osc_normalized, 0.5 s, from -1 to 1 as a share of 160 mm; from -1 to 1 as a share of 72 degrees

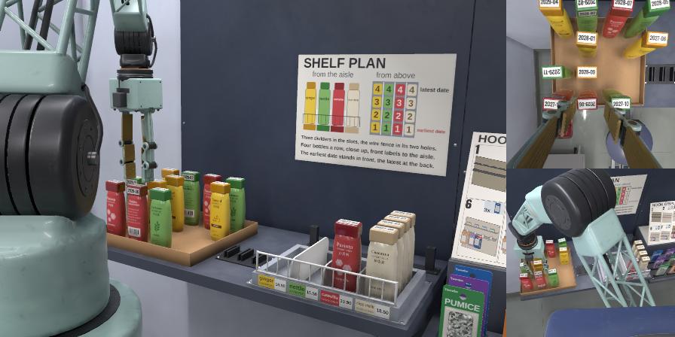R 642 420 203, 0 -2 -100, -14 -99 2, 62. Base. Camera -309 -500 453, 84 51 -18, 52 -86 2

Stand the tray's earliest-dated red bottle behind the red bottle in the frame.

[0.006, 0.492, -0.001, -0.004, 0.002, 0.027, 0.30, 0.000, 0.000, 0.000]
